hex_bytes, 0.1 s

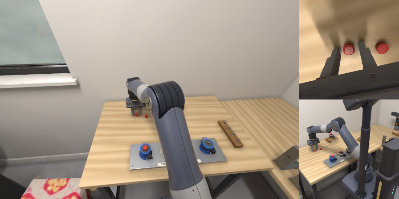R -83 566 568, 0 100 0, 100 0 8, 38. Base. Camera 583, 0 62 78, 100 0 0

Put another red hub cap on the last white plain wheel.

800800800800800800A89800800800
